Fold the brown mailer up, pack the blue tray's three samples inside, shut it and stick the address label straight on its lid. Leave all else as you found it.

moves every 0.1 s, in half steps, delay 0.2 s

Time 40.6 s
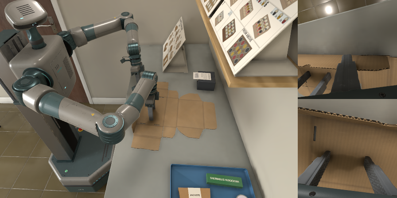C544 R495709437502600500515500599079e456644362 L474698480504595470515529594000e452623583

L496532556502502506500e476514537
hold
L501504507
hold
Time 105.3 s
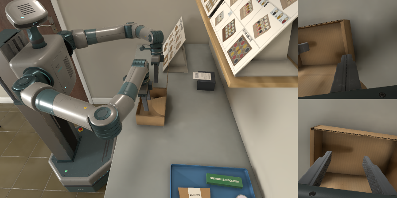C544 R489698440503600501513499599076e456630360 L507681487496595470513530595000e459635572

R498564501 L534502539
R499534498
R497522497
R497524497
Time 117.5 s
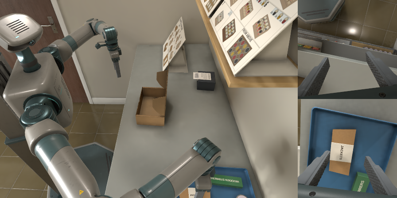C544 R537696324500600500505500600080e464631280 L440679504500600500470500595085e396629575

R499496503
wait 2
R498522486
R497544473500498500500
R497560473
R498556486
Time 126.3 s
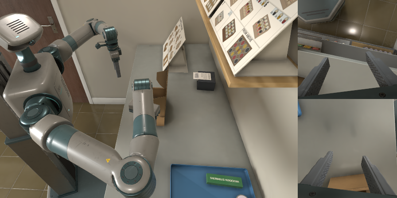C544 R493683385499600501412499547067e481626299 L440679504500600500470500595085e395629575

R625502410499554498500e482502477
R625502410498554496500e487496484
R625504410498552496500
R626500412498552496500
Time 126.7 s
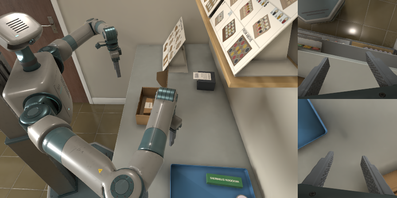C544 R515684370499600501431499572064e477626294 L440679504500600500470500595085e395628575

R626502412499554498500
R624502413498554496500
R624508413498554496500
R621518416497552497500
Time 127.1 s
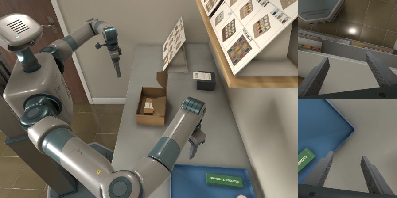C544 R537684356499600501457499590064e478626295 L440679504500600500470500595085e395629575

R616538420497552499500
R609554425497552497500
R589554438498544496500
R565544453498534496500
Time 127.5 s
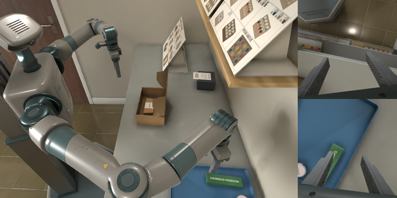C544 R560690340498600501490499600064e484628303 L440679504500600500470500595085e396629575

R537526474498520496500
hold
R504502500
hold
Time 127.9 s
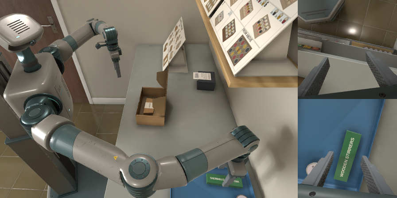C544 R569696334499600501506499600064e487631309 L440679504500600500470500595085e396629575

hold
hold
hold
hold
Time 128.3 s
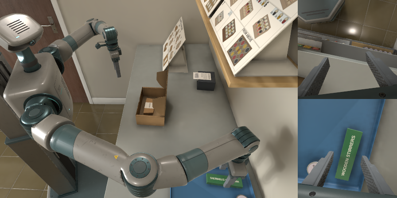C544 R569696334500600500506500600064e487631309 L440679504500600500470500595085e395629575

R499496503
hold
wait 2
R506522504500512500500
R513546505500522500500
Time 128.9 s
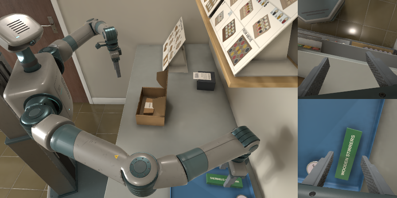C544 R569696335500600500506500600064e487631309 L440679504500600500470500595085e395629575

R513562505500520500500
R508556503
R500538500
R497522499499502498460
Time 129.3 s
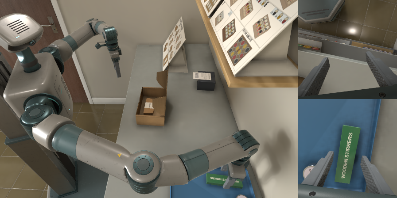C544 R572705335500600500516500599064e489635313 L440679504500600500470500595085e395629575

R496508502499500498460
R496502502500500500460
R496502502500500500490
R496494502500500500490
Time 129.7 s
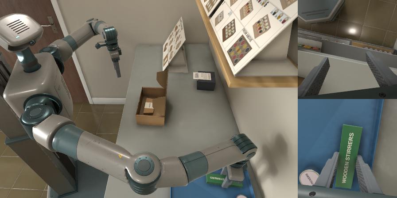C544 R571708335500600500516500599038e489636313 L439679504500600500470500595085e395629575

R491456504500496500490
R481414512500490500500
R463384525500478500500
R442384538500466500500
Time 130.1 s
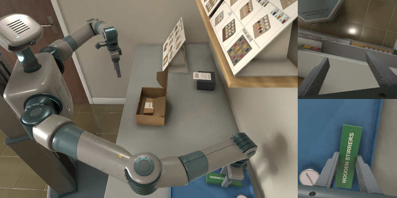C544 R571702336500600500514500599038e488634311 L440679504500600500470500595085e395629575

R420410552500456500500e475460456
R403436563501452502500
R390464573501450502500
R381482579502448504500
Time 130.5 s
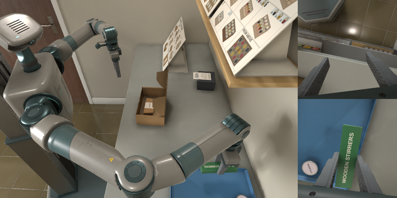C544 R559686343501600500492501600038e483626303 L440679504500600500470500595085e395628575

R377492583501446502500
R375496584502446504500
R375496584502446504500
R375496584502446504500
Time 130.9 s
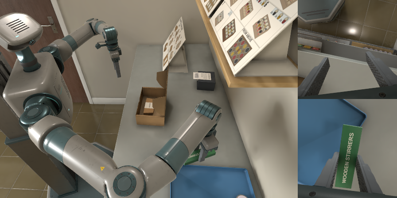C544 R539684356502600500462501592038e479626296 L440679504500600500470500595085e395628575

R377496583499448503500e502496504 Le503502501
R375498584499448503500e509496511
R375498584501448502500e516496522
R375496584502446504500e521492528
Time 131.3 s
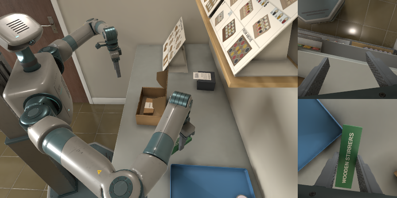C544 R518683370502600499436501577038e478626295 L440679504500600500470500595085e395628575

R377496583502446504500e527492538
R377496585502446504500
R377496585501448502500
R377498585501448502500
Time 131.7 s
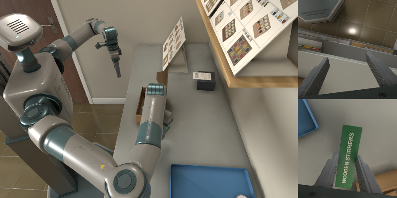C544 R497683383501600500415501553038e482625300 L440679504500600500470500595085e395628575

R383498587501450502500
R395498590499452503500
R428498600499462503500e557494615
R467498612501474502500e551490626
